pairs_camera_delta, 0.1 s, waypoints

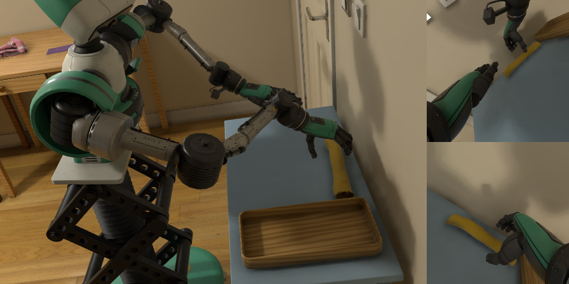R 326 24 1375, 30 78 54, 95 -24 -19, 72, tips 15 4 125, 21 91 126, 4 93 125, -13 92 122, -28 96 106. L 187 -75 1557, 48 80 35, -78 21 58, 30, tips 56 -104 74, 27 -143 97, 5 -153 102, -17 -145 98, -40 -123 85. Base. Camera 1673, -16 -82 -55

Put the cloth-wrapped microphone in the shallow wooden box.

R: position x=+16 y=+6 z=+2 rotation rx=+0.3 ry=+1.6 rz=+1.1 grip=-5 thumb thumb_x=+0 thumb_y=+6 thumb_z=+0 index index_x=+0 index_y=-4 index_z=+0 middle middle_x=+0 middle_y=-2 middle_z=+0 ring ring_x=+0 ring_y=-6 ring_z=+0 little little_x=+0 little_y=-8 little_z=+3 | L: position x=+0 y=+0 z=-1 rotation rx=-0.7 ry=+0.2 rz=+0.3 grip=+1 thumb thumb_x=-1 thumb_y=+0 thumb_z=+1 index index_x=+0 index_y=+0 index_z=+0 middle middle_x=+0 middle_y=+0 middle_z=+0 ring ring_x=-1 ring_y=+1 ring_z=+0 little little_x=+0 little_y=+0 little_z=+0 | base forward=+0 left=+0 turn_left=+0.0
